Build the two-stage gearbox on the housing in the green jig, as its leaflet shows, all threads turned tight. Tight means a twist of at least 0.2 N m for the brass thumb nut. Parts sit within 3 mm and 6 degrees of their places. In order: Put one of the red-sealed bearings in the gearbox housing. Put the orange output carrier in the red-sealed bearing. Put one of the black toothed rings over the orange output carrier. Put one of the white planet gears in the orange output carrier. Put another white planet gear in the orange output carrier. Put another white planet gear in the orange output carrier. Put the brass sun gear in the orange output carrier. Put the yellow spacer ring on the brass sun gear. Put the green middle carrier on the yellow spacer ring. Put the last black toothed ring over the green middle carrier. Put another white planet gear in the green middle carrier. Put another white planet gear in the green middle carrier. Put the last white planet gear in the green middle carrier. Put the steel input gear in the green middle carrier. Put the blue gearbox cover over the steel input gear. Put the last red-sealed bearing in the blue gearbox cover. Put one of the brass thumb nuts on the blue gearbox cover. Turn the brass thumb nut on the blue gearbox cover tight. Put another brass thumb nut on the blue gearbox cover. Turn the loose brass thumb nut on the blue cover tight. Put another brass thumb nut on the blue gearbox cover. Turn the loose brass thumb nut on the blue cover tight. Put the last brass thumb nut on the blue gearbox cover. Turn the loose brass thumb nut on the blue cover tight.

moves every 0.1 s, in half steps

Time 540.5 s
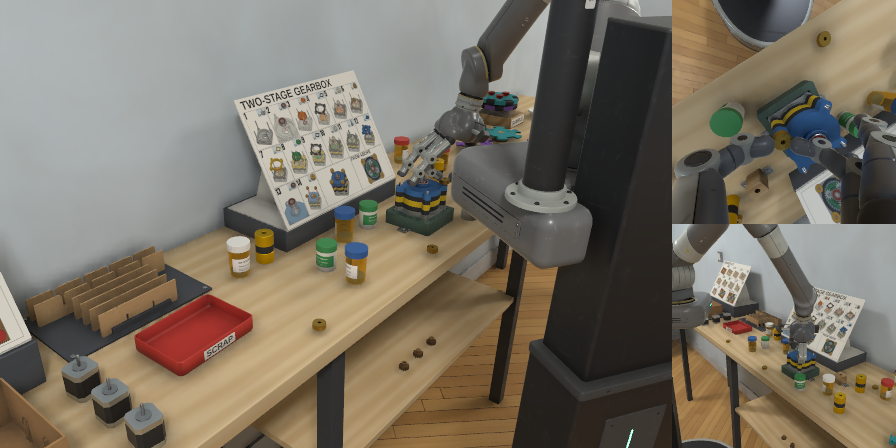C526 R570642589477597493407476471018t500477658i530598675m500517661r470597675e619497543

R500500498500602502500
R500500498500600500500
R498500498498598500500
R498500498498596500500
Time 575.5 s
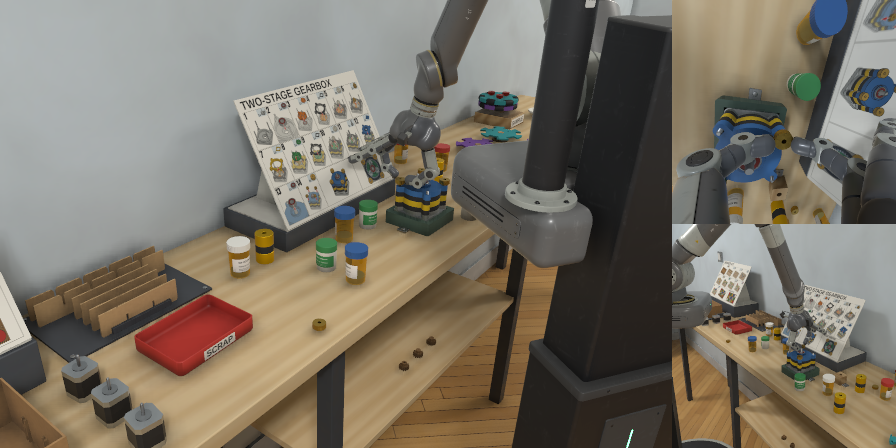C526 R543642587479597513417476550018t500477658i530621660m500518660r470625657e585489537

Rt500501499i500503497m500498499r500499501
Rt500504498i500500499m500496497r500496503
Rt500506497i500496503m500494496r500493506
Ri500494505m500493496r500493506
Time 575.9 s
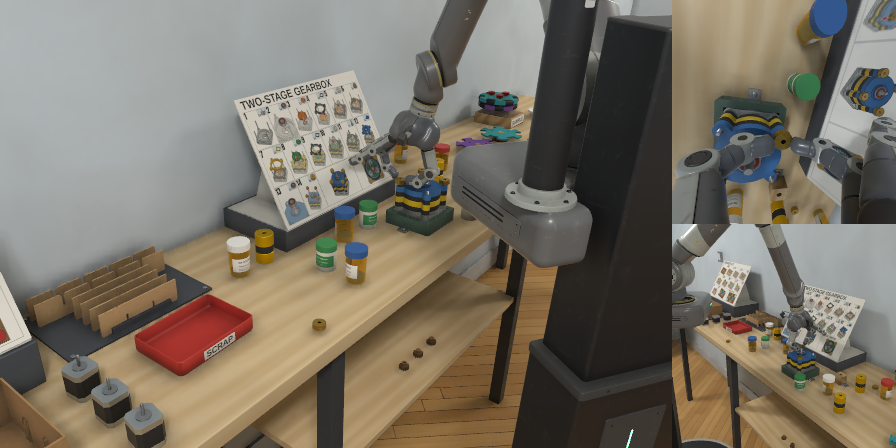C526 R543642587479597513417476550018t500477658i530615665m500518660r470620661e585489538

R500500500500504500500t500506498i500494504m500492496r500492506
R500500500500508500500i500496503r500492506
R500500500500524500500i500496502r500492506
R498500500500546500500i500495503r500492505
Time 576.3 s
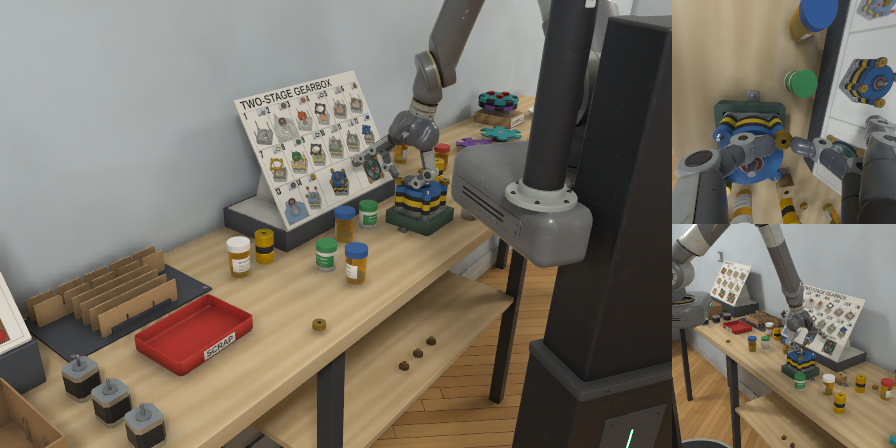C526 R543642587481597514422476557018t500477658i530610669m500518661r470612667e583488536

R498500500500560500500r500492505
R498500500500568500500i500493504r500493504
R498500500500570500500r500493504
R498500500500570500500
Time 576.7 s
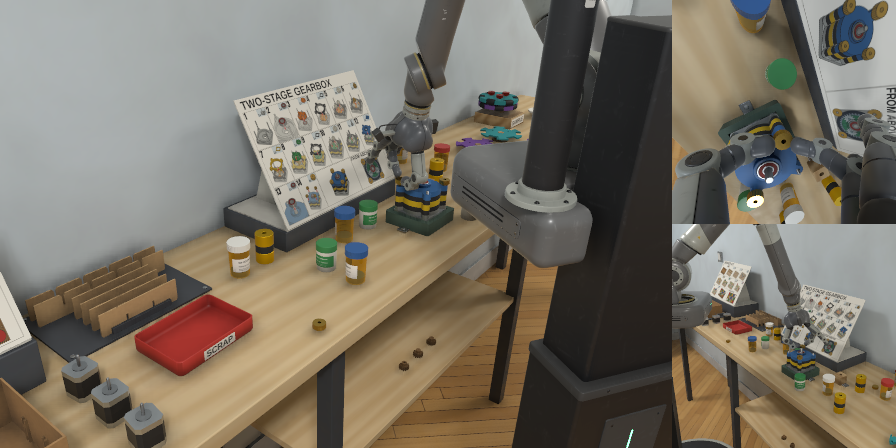C526 R543642587491597522465476590017t500477658i530602673m500518661r470602673e567487529

R498500500500572500500i500496502r500496502e421510458
R498500500502574500500
R498500500502576500500i500497501r500497501
R498500502500578500500i500497501e410530454
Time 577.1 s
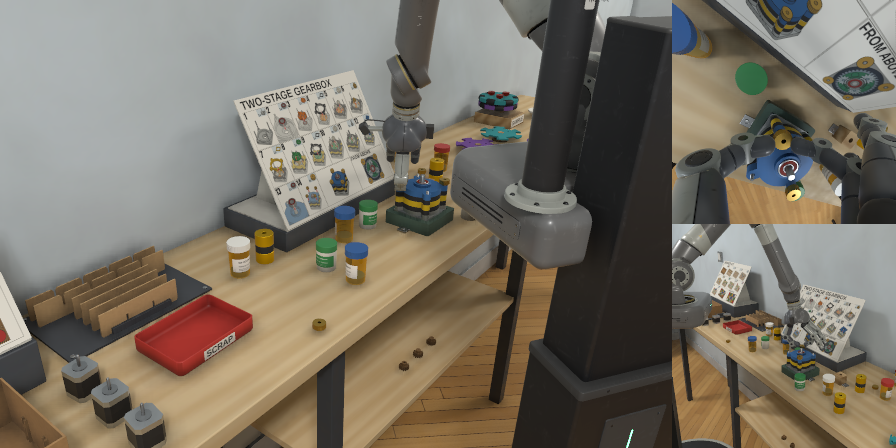C526 R544642587504597523520476595017t500477658i530598675m500518661r470597675e549490519

R498500502500582498500i500497501r500497501
R498502502500592498500i500497501r500497501e408552454
R498502502502600498500
R500500502502604500500
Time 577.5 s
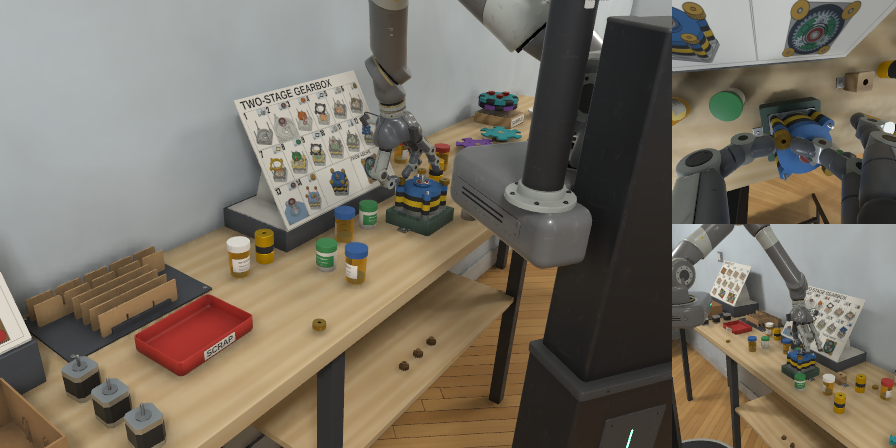C526 R544642586519597514578476558017t500477658i530595676m500518661r470594676e530501510

R501500504502606500500
R501500504500606498500
R503502504500604498500
R503502504500604500500
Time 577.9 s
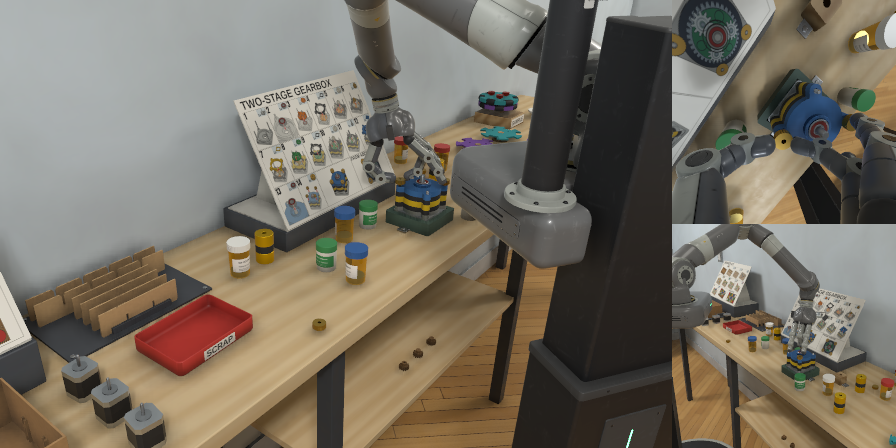C526 R543642586524597496596476484017t500478658i530595676m500518661r470594676e519515509

R502500502500606500500
R504500501500606500500
R504500501500606500500
R504500501500606500500
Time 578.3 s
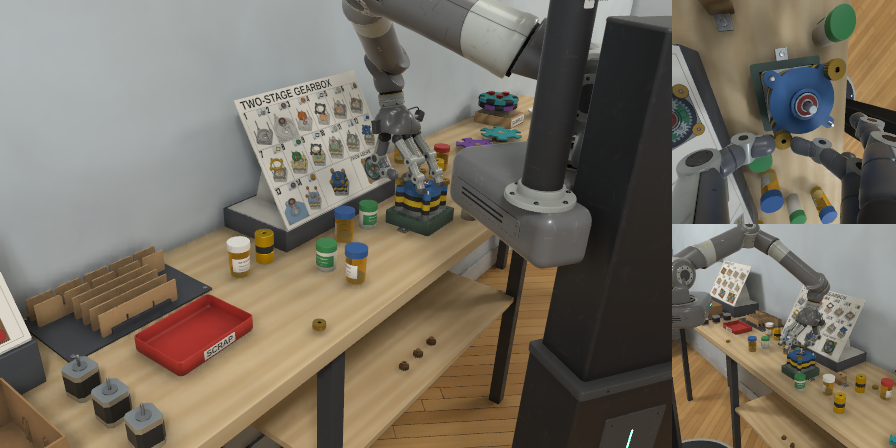C526 R543642586515597482562476425017t500478658i530595676m500518661r470594676e518525515

R504500499498606500500
R504502499498606500500
R504502499500602500500e489540506
R504500499500586500500
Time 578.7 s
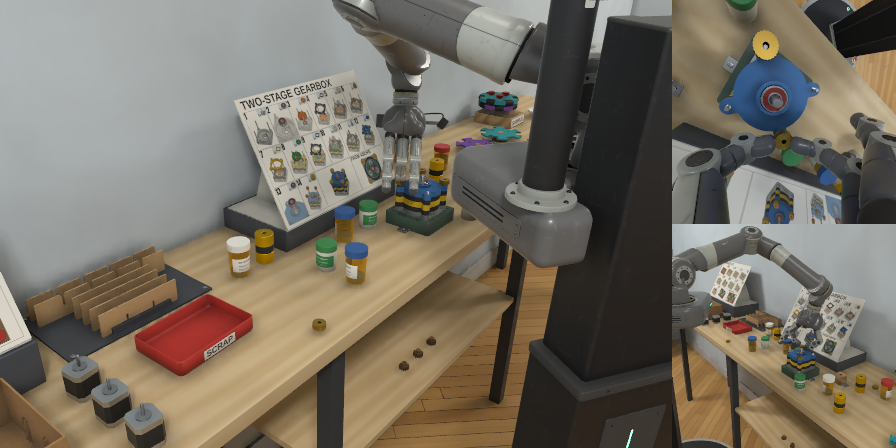C526 R543642586495597477481476405017t500478658i530595676m500518661r470594676e517532518

R502500498500564500500
R502500498498534500500
hold
R500500500500500500500
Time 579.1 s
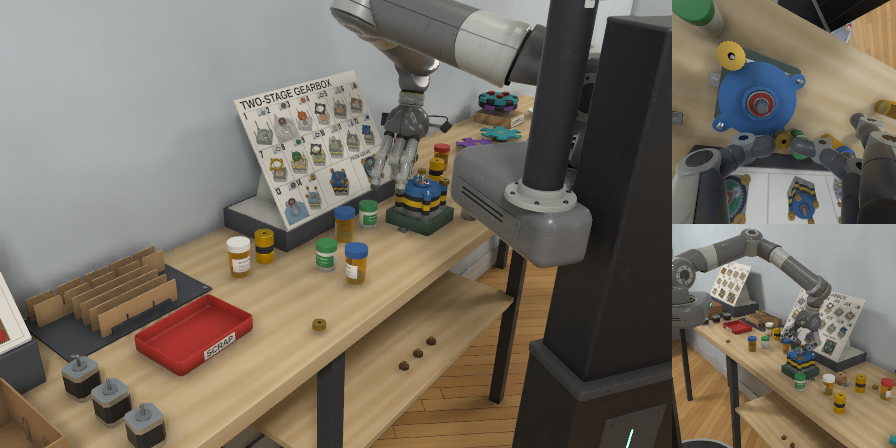C526 R543642586490597478460476411017t500478658i530595676m500518661r470594676e516534518

hold
hold
R500500500500498500500t500504498m500493496
R500500500500494500500t500501500m500498499
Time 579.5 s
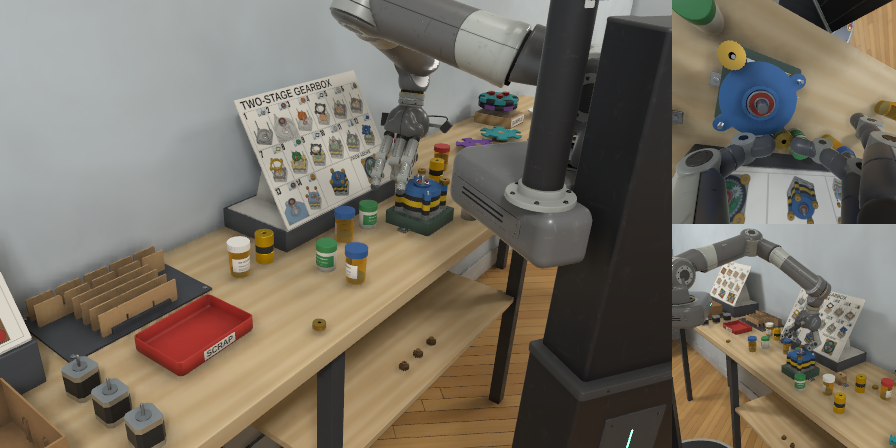C526 R543642586490597478461476411017t500478658i530595676m500518661r470594676e516534518

R500500500500486500500t500499500m500501500
R500500500500472500500t500498500m500502500
R500500500500438500500t500496500m500504500
R500500500500406500500
